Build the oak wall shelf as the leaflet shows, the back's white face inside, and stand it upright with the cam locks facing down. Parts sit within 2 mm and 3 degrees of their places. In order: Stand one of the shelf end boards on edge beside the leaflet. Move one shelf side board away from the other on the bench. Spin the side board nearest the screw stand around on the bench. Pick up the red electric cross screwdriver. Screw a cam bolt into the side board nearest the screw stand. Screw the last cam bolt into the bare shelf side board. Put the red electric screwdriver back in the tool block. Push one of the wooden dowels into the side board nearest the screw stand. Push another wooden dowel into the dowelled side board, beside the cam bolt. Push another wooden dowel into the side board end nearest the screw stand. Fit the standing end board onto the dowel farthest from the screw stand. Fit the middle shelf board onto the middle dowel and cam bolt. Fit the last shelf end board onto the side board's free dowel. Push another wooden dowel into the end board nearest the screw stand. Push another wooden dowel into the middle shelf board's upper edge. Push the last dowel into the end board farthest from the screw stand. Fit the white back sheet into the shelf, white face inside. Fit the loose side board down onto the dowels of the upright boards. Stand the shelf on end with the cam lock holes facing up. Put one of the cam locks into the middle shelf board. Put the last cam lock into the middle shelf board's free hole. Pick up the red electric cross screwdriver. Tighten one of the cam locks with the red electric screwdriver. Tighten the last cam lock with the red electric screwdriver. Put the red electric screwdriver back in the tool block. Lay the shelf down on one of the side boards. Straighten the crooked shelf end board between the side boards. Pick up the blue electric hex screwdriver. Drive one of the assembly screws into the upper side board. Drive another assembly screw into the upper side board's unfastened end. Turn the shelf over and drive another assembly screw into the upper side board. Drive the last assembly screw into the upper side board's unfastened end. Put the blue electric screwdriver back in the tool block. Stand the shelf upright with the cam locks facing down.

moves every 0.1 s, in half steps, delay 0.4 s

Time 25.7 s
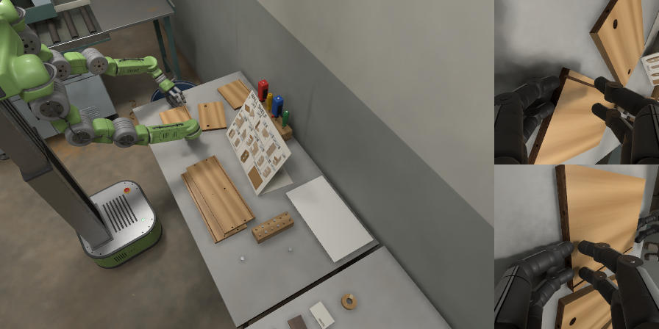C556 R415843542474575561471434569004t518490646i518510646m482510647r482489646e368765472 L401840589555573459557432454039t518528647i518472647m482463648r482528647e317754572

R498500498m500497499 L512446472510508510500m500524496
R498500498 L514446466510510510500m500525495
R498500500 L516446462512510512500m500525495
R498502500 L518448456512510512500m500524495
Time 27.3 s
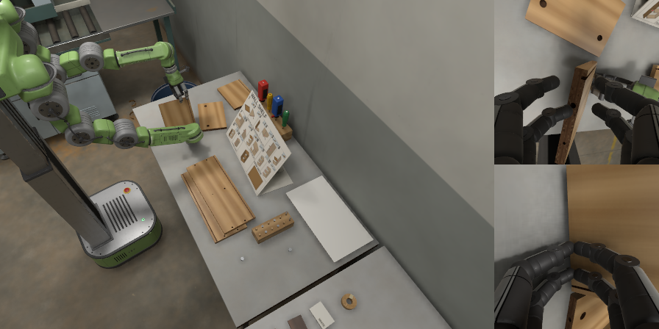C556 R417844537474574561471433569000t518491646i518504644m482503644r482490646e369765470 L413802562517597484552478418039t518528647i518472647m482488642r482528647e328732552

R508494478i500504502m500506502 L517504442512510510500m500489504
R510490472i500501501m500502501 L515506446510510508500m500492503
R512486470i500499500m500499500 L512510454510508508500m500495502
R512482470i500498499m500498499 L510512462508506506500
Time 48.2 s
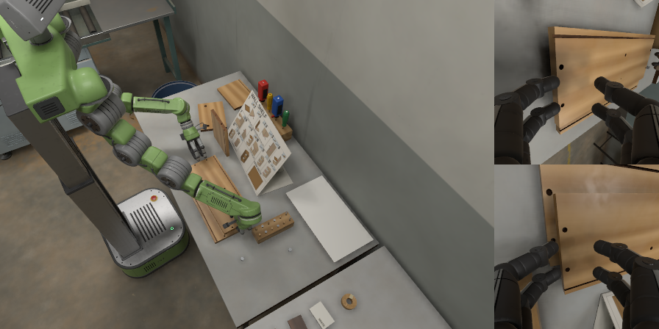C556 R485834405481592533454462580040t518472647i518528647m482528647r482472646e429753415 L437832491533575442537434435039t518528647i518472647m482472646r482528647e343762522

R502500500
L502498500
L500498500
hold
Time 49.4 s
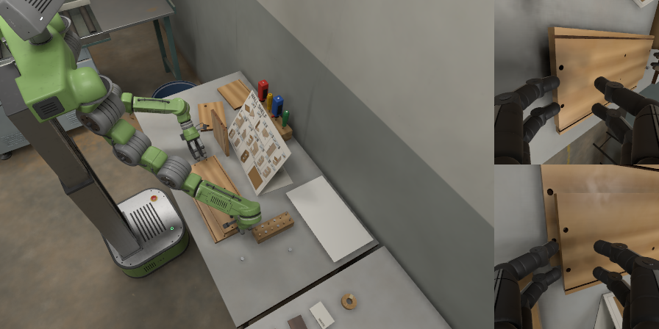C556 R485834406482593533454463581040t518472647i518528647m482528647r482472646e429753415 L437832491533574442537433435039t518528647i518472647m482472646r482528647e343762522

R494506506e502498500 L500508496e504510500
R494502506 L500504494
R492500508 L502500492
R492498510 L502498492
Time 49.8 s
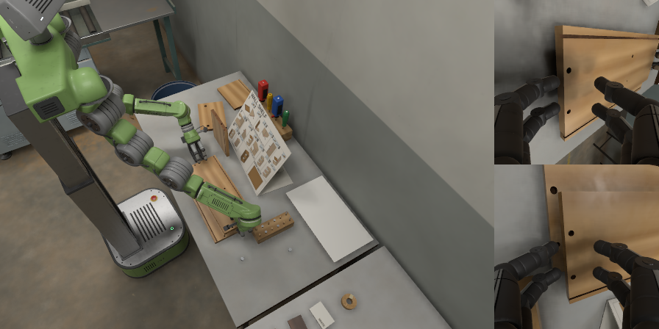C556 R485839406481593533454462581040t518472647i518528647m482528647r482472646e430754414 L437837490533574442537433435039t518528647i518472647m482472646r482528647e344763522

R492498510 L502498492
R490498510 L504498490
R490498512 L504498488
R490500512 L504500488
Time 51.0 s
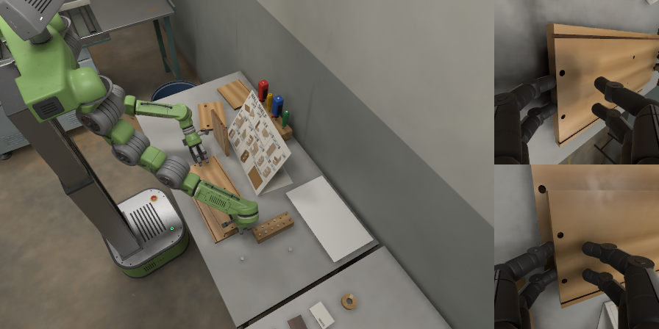C556 R484839408483593531454464581020t518472646i518508640m482508640r482472645e427755417 L439838487532576443538435434044t518528647i518468647m482468647r482528647e346764521

R484506520t500502500i500522511m500523512r500504500 L506500486i500513499m500513499
R484502518t500503499i500518508m500518508r500504499 L506496486i500514499m500514499
R486496514 L506492486i500514499m500514499
R490492510t500510497i500503501m500503501 L506486486i500515498m500515498
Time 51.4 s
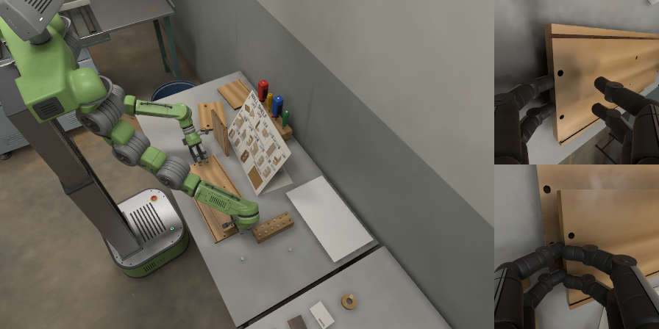C556 R485838407483594531454465582000t518480646i518494635m482494635r482480644e428755417 L439838488532576444538435434045t518528647i518467647m482466647r482528647e346764521

R492488510r500513497 L506480488i500516498m500516498
R490486510 L506474490i500517497m500517497
R488482510 L504472490i500518497m500518497
R488482512 L506472490i500518496m500519496
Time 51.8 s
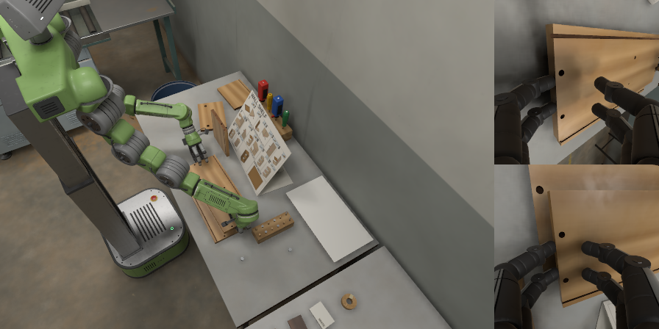C556 R484838409483593531454464581028t518470648i518514644m482514645r482470647e427755417 L439837488532576443538435434044t518528647i518467647m482467647r482528647e346764521

R490484512 L506474490i500519496m500519496
R490490512 L508476490m500519496
L508482490i500519496m500519496
R490500510 Li500519495m500520495
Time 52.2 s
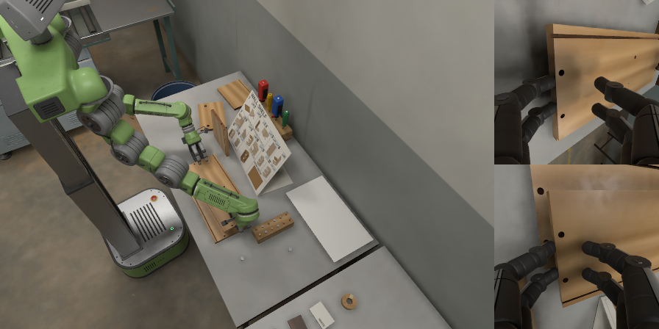C556 R484834408483593531454464581028t518470648i518514644m482514645r482470647e426754417 L439834487532576443538435434044t518528647i518468648m482468648r482528647e345763521

Rt500511498i500502500m500502500r500512498 Li500520495m500520495
R490502512t500510498i500504501m500504501r500510499 Lm500520495
Rt500509498i500505501m500505501r500509499 Li500519495
R478498506504502500500i500504501m500505501r500509498e486512500 L500482484496502494500m500519495
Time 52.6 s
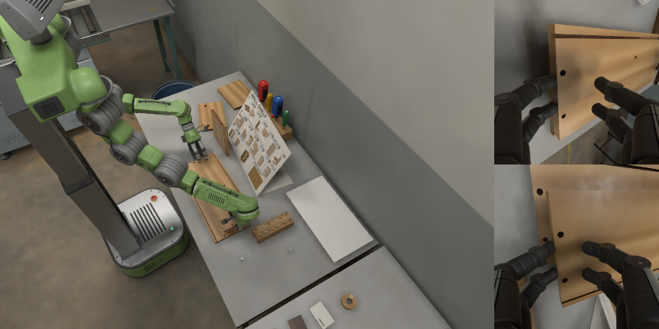C556 R484832408483593531454464581029t518469648i518514644m482514645r482469647e425754418 L439832488532576443538435434042t518528647i518469647m482469647r482528647e345762521

R460488492506504498500t500510498i500503501r500510498e464518498 L488470476498504492500
R436478479510508496500e444520497 L474458468502508490500e466500494
R416472469512512494500t500516497i500497499m500497499r500517497 L464450464504512490500
R404474469512514496500t500522495i500489496m500488496r500525494 L460448468504514490500m500516496
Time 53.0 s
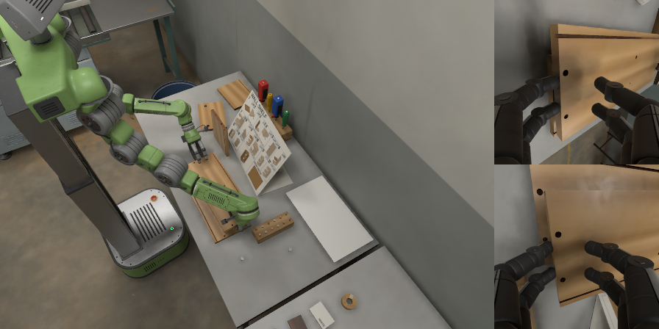C556 R484832408483593531454464581036t518466648i518518645m482518645r482466648e425754418 L439832487532576443538435434039t518528647i518472647m482472647r482528647e344762521

R406478477510514496500t500523495i500487496m500487496r500527494 L462452474502514490500i500515496m500515496
R420486489510512498500t500523495i500489496m500489496r500527493 L472462482500514492500
R438494503508510500500t500521495r500526493 L484474486498512494500m500515496
R444500511508510502500t500516496i500501500m500501500r500519495 L492480492496512494500i500516496
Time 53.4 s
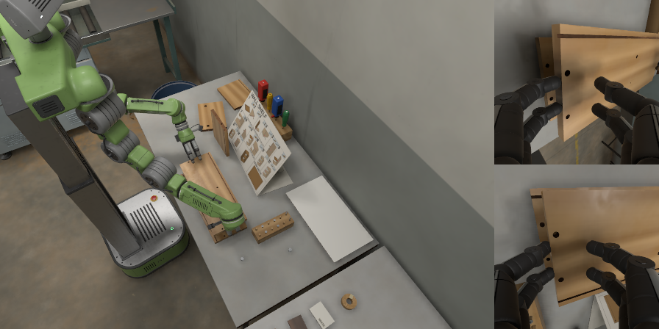C556 R471826401490592537458462583038t518464648i518518645m482518645r482465648e414757417 L432824483531577445530437429038t518528647i518474646m482474646r482528647e337761520

R434504515508512502500t500512497i500507503m500506503r500514497 L490480498496514496500
R428504517508516502500t500510498i500509504m500509504r500511498 L490480502496516496500
R428506523508516502500t500509498i500509503m500509503r500510498 L488486506498518498500m500518496
R436506525508514504500t500510498i500507502m500507502r500510498 L490490508496516498500
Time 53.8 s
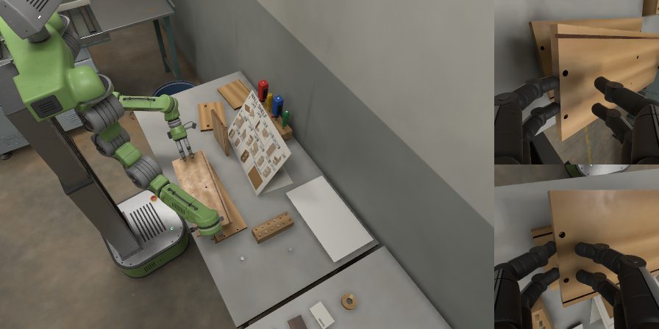C556 R457823397496591540464461585019t518471647i518506641m482506641r482472647e401758419 L424819482528579445522439424040t518528647i518471646m482471647r482528647e331760520

R448508525506510504500t500510498i500505501m500505501r500510498 L496492506496512498500i500518496m500518496
R454508524506510502500i500504501m500504501r500511498 L498496506496512498500
R450510527506512502500r500511499 L498496510496514500500
R450510528506512504500t500514498i500499500m500499500r500515498 L496498512496514500500
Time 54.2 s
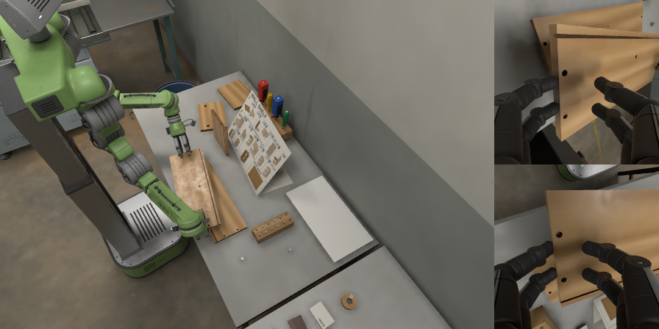C556 R444823398501590543474459587032t518467648i518515645m482515645r482467647e391759425 L422817486522580444513441421041t518528647i518471646m482471647r482528647e331759520

R454508528504510504500t500519496i500492497m500492497r500522495 L496498510496512500500
R458506526504510502500t500526494i500484494m500484494r500531492 L498500508496510500500
R458510530504512502500t500528493i500483493m500483493r500534490 L500502508496510500500
R466510530504510502500t500521495i500493498m500494498r500525494 L500502504494510500500
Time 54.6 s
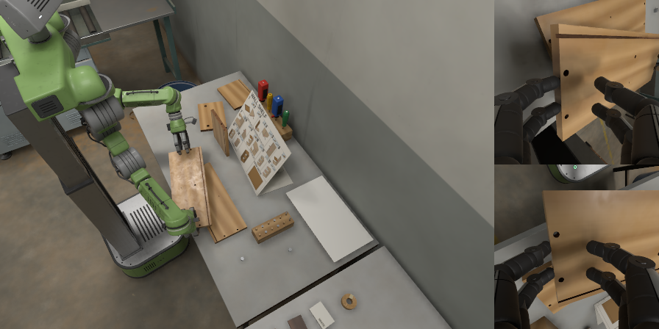C556 R435824401503590544482457589039t518464648i518519646m482519646r482464648e384760430 L421817490516580442506441420039t518528647i518473646m482473646r482528647e333758521

R482508526506504502500t500514496i500504502m500504502r500517496 L500500494494506500500
Rt500510497i500510504m500510504r500512497 Li500519496
Rt500509498i500511504m500510504r500510498
R494504514t500509498i500509503m500509503r500509498 Lm500520495
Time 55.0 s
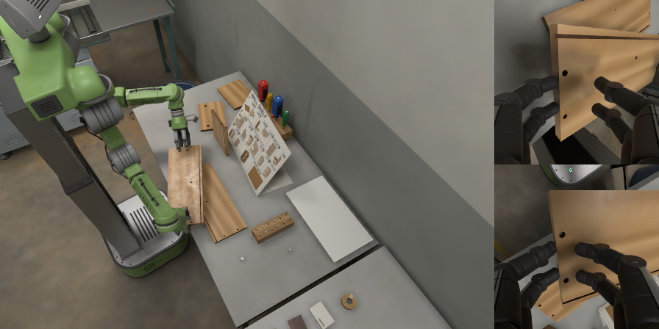C556 R427825403506590543490457590016t518472647i518504640m482504640r482473646e378760437 L420817495511581442501442419041t518528647i518470647m482470647r482528647e337757522

Rt500509499i500507502m500507502r500509499 Li500519496 B500501503
Rt500510498i500505501m500505501r500510498 B501506512
Rt500511498m500504501r500511499 Li500518495 B502512526
Rt500512498i500503501r500511499 B503519539
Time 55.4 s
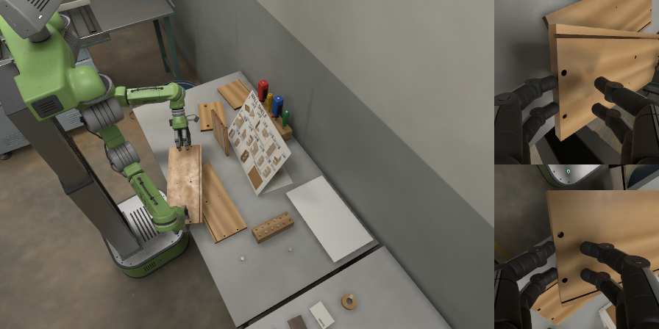C556 R426826404506590544491457590029t518468647i518513644m482513644r482469647e377760438 L420817495510581442500442419041t518528647i518471647m482471647r482528647e338757522

Rt500516497i500497499m500497499r500517497 Lm500517495 B503525551
Rt500523495i500488496m500488496r500527494 Li500516496 B503529560
Rt500530491i500478491m500479491r500537488 Li500515496m500516496 B503533568
Rt500531491i500480491m500480491r500539487 Lm500515496 B504535573
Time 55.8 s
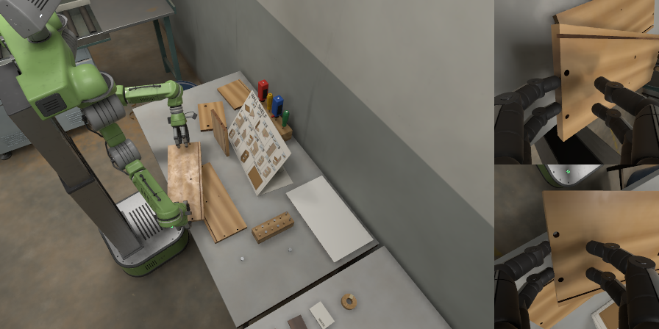C556 R428826412503589545487456589039t518464648i518519645m482519646r482464648e377760442 L418817502513581443504442419038t518528647i518474647m482474646r482528647e335757524

Rt500522494i500495498m500494498r500527492 B504536575
Rt500512497i500508504m500507504r500515496 B503536575
Rt500507498i500513506m500513506r500509498 Lm500520495 B503535572
Rt500506499i500512505m500513505r500507499 Li500520495m500521495 B503532568
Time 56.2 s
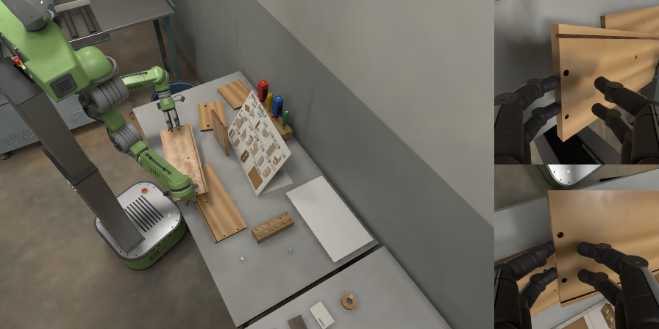C556 R430826442495590544470457585017t518472647i518504640m482505640r482472646e375760461 L403817530523581446519442421040t518528647i518471647m482471647r482528647e319757535

Rt500507499i500509504m500510504r500508499 Li500521495 B503528560
Rt500509498i500507502m500507502r500509498 Lm500521495 B503524550
Rt500510498i500505501m500505501r500510498 B503518538
Rt500511498i500504501m500504501r500511498 Li500519495 B502511525
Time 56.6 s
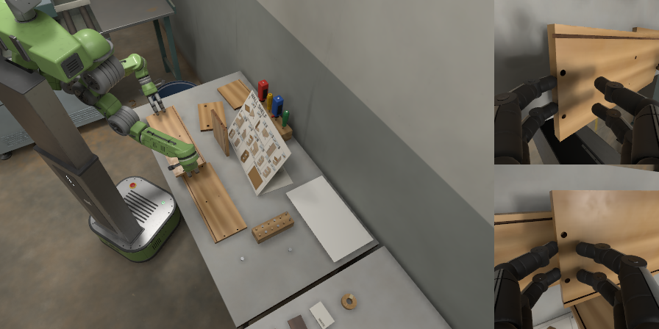C556 R425826477485590542452457577022t518472647i518509642m482509642r482472646e368760483 L380817556535581452536442427042t518528647i518470647m482470647r482528647e297757543

Rt500511498i500504501m500503501r500511499 B501505512
Rt500514498i500501500m500500501r500514498
Rt500518497i500494498m500494498r500520496 Li500517495
Rt500524495i500486495m500486495r500528493 Li500516496m500516496
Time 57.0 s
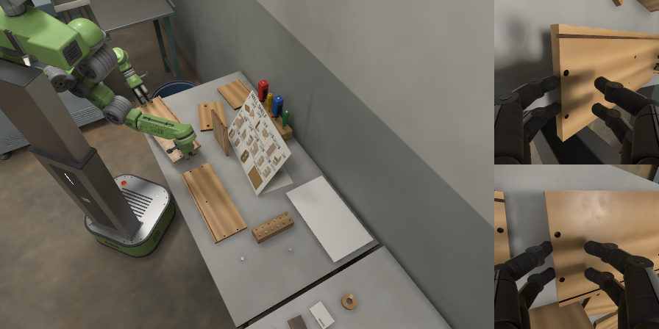C556 R418825499480590539442457569036t518465648i518517645m482518645r482465647e360760498 L362817570541580457545441433039t518528647i518473647m482473646r482528647e280757546

Rt500527493i500483493m500483493r500533491 Li500515496
Rt500523494i500492497m500492497r500527493 Lm500516496
Rt500515496i500503501m500503501r500518495
Rt500511498i500509504m500510504r500512498 Lm500518495
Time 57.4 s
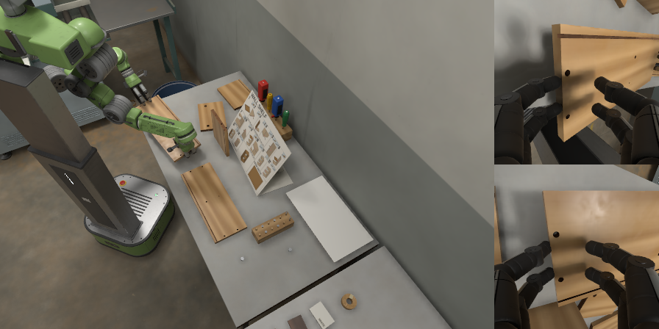C556 R418826500479590539441456568035t518465648i518516645m482516645r482465647e358760500 L362817571541581458546442433038t518528647i518474646m482474646r482528647e278757546

Rt500509498i500510504m500510504r500510498
Rt500509498i500508503m500508503r500510498
Rt500510498i500506502m500506502r500510498
R472504514504502504500t500511498i500505501m500505501r500511498 L506500490494504494500
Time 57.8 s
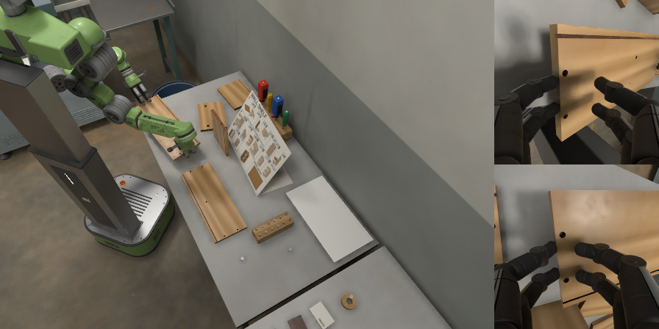C556 R418826500480590539441457569021t518471647i518507641m482507642r482471646e359760500 L361817572541581458546442433040t518528647i518472647m482472647r482528647e278757546

R452506520504506506500t500511499r500511499 L504502494490508492500m500517496
R446510523502508506500t500514498r500514498 L500504502490510494500
R446514525502508506500t500526495i500490496m500490496r500529494 L496510508490508496500i500518495
R446518531502510506500t500541488i500472487m500472487r500550484 L496518518490510498500
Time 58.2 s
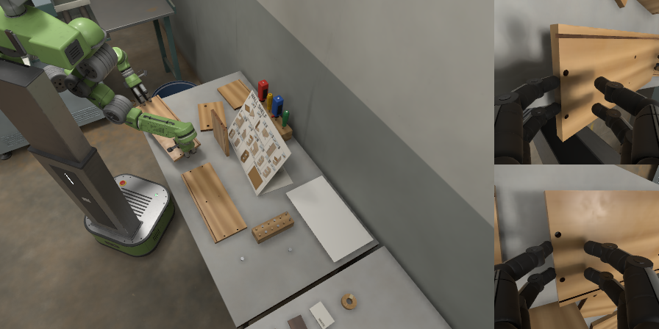C556 R418826500479590539442456569036t518465648i518517645m482517645r482465647e359760500 L362817571541581458546441433039t518528647i518472647m482472646r482528647e279757546

R442524539500512506500t500554478i500458473m500458473r500565467 L496530528490512498500i500520495m500521495
R439534553498512508500t500551476i500466475m500466475r500563464 L500544540486512498500i500523495m500524495
R435544567496512508500t500534484i500490495m500490495r500544476 L504560548482512498500i500530494m500531494
R441554565496510508500t500521491i500504506m500514514r500530487 L510568540482512496500i500535493m500536493
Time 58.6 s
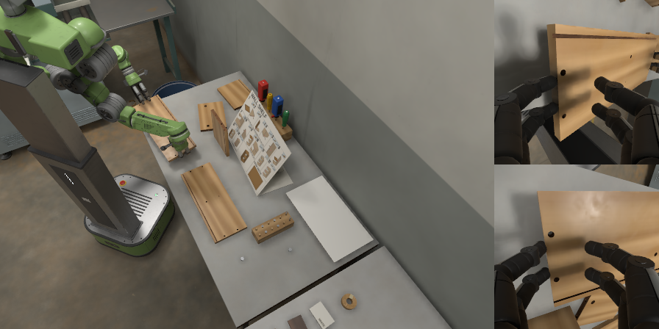C556 R410827502480590539446457573038t518460648i518514643m482514644r482460648e352759502 L359819575539579452542439433043t518528647i518469647m482468647r482528647e281757550

R455560552500508508500t500514495i500511510m500524520r500521493 L514570520486508496500i500537492m500538492
R468558536t500508497i500518511m500527517r500513496 L514562496488504496500i500539491m500540491
R476550524506502504500t500508497i500516508r500512497 L512550480i500541490m500542490
R480534516t500511497i500511504r500514497 L508530472i500541489m500541488
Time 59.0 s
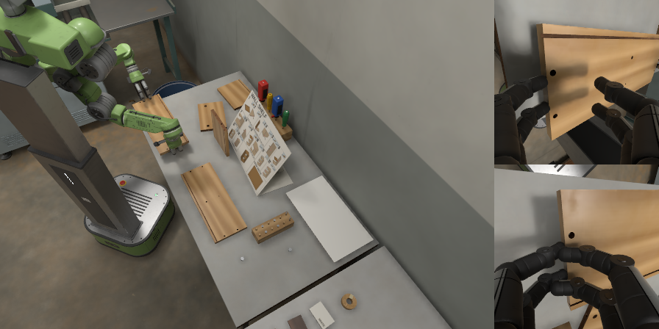C556 R402833510482592534454461580000t518481644i518489630m482480623r482481643e341759504 L357829589532577445538436433053t518528647i518459647m482459647r482528647e290756564

L506514470i500538488m500539488
Rt500519495i500501500m500500499r500523495 Lm500537487
R478512518506500506500t500521495i500498499m500498499r500525494 L508506472492500496500
Rt500523494i500496498m500496498r500528493
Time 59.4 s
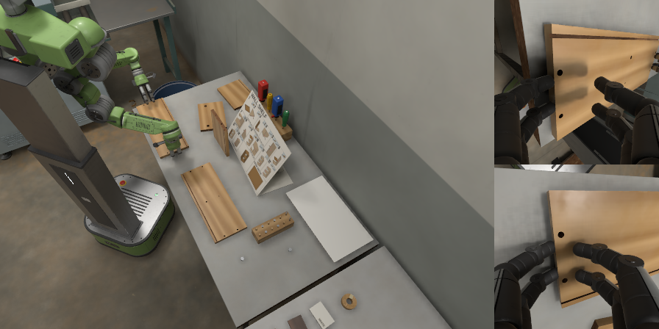C556 R400843513482593533457462582021t518468648i518506641m482507642r482469647e338762503 L358840594530576442536434433044t518528647i518468647m482467647r482528647e297756576

Rt500522494i500498499m500498499r500527493 Lm500530489
R482514516t500518496i500503502m500504502r500522496 L506506474i500528490
R484512510t500516497i500508503m500508503r500518497 L502506480i500527491m500529490
R486512504t500513498i500509504m500509504r500515498 L500504486m500527490
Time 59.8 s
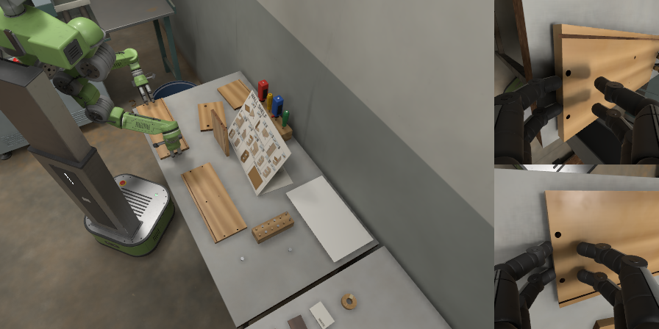C556 R400843513483593532457463582025t518467648i518507642m482507642r482467647e338762503 L358840594530576442536435433036t518528647i518475646m482475646r482528647e297757576

R490510498t500512498i500508502m500508502r500513498 L500502490i500522493m500523492
R494504494t500511499i500506502m500506502r500511499 L498496494i500516494m500518493
R498496492t500509498i500505501m500505501r500509499 L496490498i500510497m500512496
R500482492t500507499i500504501m500504501r500507500 L496476502i500504499m500506498
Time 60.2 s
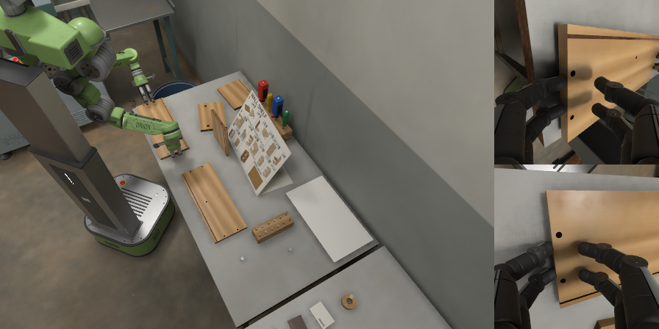C556 R400843512482593533457463582027t518468647i518511643m482511643r482468647e338762503 L357841595530575442535434433030t518528647i518481644m482481644r482528647e297756577

R500468492 L494466502i500498501m500500501
R498472494t500499500i500507501m500507501r500500499 L494472504i500484505m500485505
Rt500496500i500508501m500508501r500496500 Li500480505m500479506
R500498500t500496500 Li500483504m500482504
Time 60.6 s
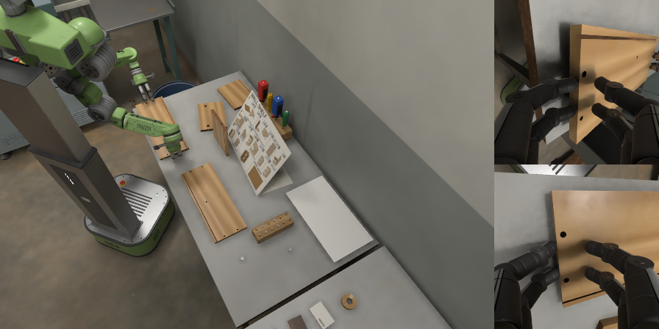C556 R400843510481592535458460581030t518473647i518518645m482518646r482472647e340763504 L356839596531574440535433435018t518528647i518494641m482493641r482528647e297756578

Ri500504500m500504500 Lm500489502
Li500495501
Li500498500
R504496496498504500500 L492490504504500500500
